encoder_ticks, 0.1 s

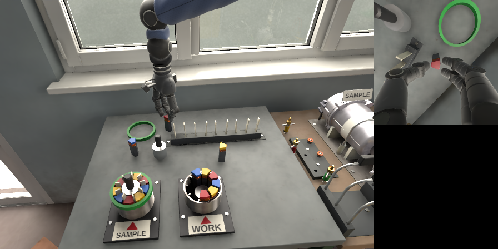R joints 84 22 -108 66 -69 3 133, 920 -173 87, 0 0 -100, 100 4 0, 26, tips 0 -25 177, 15 24 178, -15 24 178. Torso joints 845. Base. Camera 281 110 593, 67 -39 -63, -53 -85 -4
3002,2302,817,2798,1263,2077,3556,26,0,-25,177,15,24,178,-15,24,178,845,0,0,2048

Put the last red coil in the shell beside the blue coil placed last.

2993,2300,817,2791,1269,2073,3552,17,0,-19,177,15,19,178,-15,19,178,845,0,0,2048
